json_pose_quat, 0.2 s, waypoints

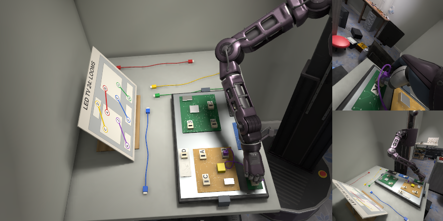R 500 -106 79, 7 11 -99, 79 60 12, 0, tips 14 32 104, 14 50 106, 5 37 53, -9 36 47, -18 35 43. Base. Camera 1019 -71 1040, -50 -38 -78, -55 83 -6
{"arm": {"position": [0.500, -0.106, 0.079], "rotation": [0.005, 0.442, 0.895, 0.064], "gripper": 0.000, "thumb": [0.014, 0.032, 0.104], "index": [0.014, 0.050, 0.106], "middle": [0.005, 0.037, 0.053], "ring": [-0.009, 0.036, 0.047], "little": [-0.018, 0.035, 0.043]}, "base": [0.000, 0.000, 0.000]}

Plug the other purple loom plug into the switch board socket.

{"arm": {"position": [0.500, -0.109, 0.074], "rotation": [0.059, 0.446, 0.892, 0.043], "thumb": [0.016, 0.057, 0.092], "index": [0.018, 0.022, 0.092], "ring": [-0.009, 0.036, 0.046], "little": [-0.017, 0.033, 0.044]}, "base": [0.000, 0.000, -0.001]}
